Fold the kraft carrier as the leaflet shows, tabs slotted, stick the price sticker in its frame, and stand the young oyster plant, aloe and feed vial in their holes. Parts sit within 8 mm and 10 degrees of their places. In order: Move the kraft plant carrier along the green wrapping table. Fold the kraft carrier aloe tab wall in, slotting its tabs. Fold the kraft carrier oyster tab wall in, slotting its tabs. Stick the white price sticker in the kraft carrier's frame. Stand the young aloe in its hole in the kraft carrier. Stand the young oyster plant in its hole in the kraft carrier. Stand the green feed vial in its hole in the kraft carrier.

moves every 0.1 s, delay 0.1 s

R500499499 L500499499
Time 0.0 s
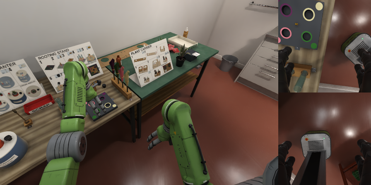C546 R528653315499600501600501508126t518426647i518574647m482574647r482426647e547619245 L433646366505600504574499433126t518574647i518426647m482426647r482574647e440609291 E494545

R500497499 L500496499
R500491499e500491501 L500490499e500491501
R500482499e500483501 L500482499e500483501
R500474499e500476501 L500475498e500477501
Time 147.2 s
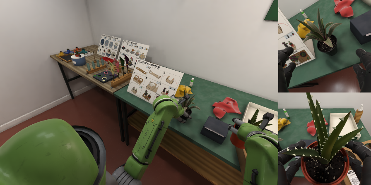C536 R611610336553550569579500439074t518455647i518545646m482549646r482452646e554622234 L553624380549558565554538425125t518571647i518429647m482430647r482571646e484631289 E542536

L510526495505483477500
L510526495505483477500
L510526495506483477500
L510525495505484478500
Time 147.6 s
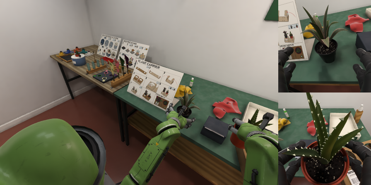C536 R611610336553550569579500439074t518455647i518545646m482549646r482452646e554622234 L557634379547538580580521443125t518571647i518429647m482430647r482571646e478641279 E542536

L510523495505486480500
L507513497503491487500
L503505498
hold
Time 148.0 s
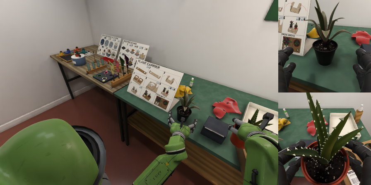C536 R611610336553550569579500439074t518455647i518545646m482549646r482452646e554622234 L560642378538522590592501461125t518571647i518429647m482430647r482571646e476646276 E542536

hold
hold
hold
L500499500
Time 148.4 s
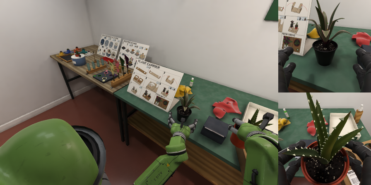C536 R611610336553550569579500439074t518455647i518545646m482549646r482452646e554622234 L560642378538521590592500461125t518571647i518429647m482430647r482571646e477646276 E542536

L500499501
hold
hold
hold
L504501508t500495500i500505500m500505500r500495500
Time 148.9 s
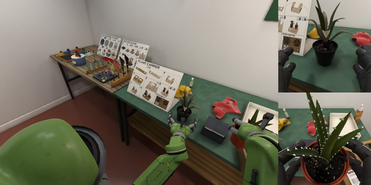C536 R611610336553550569579500439074t518455647i518545646m482549646r482452646e554622234 L560642379538521590592500461125t518571647i518429647m482430647r482571646e477646276 E542536

L508504518501500499500
L512506527i500505500r500495500
L514507530t500497500i500504500m500503500r500496500
L514506529
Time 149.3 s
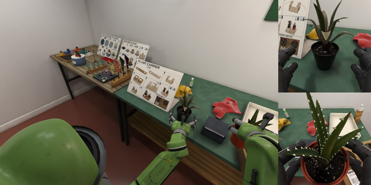C536 R611610336553550569579500439074t518455647i518545646m482549646r482452646e554622234 L563644385538520590592500461115t518566647i518435647m482434647r482565647e481646281 E542536

L512505527t501500500i500501500m500501500r500499500
L510502523t500495501i500512502m500511502r500488502
L508501520t500500499i500499500m500501500r500501500
L507500518t500496501i500506501m500506501r500494501
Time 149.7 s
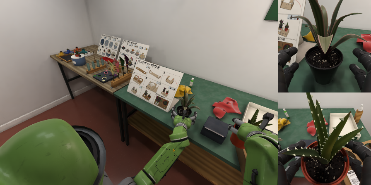C536 R611610336553550569579500439074t518455647i518545646m482549646r482452646e554622234 L569646397538520590592500461109t518564647i518439647m482438647r482561647e489644288 E542536

L507501516t500502499i500495499m500496499r500505499
L504500510
L501499503m500496499
hold
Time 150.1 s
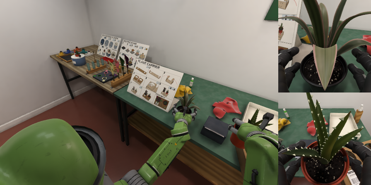C537 R611610336553550569579500439074t518455647i518545646m482549646r482452646e554622234 L572647404538520590592500461107t518563647i518440647m482439647r482560647e493642293 E542536

hold
Li500499500r500501500
hold
Lt500494500i500502500m500502500r500498500
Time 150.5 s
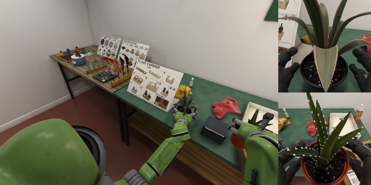C536 R611610336553550569579500439074t518455647i518545646m482549646r482452646e554622234 L572647404538520590592500461110t518563646i518438647m482437647r482562647e493642293 E542536

Lt500489500i500508500m500508500r500492500
Lt500488500i500511500m500511500r500489500
Lt500491500i500511500m500511500r500489500
Li500511500m500511500r500489500
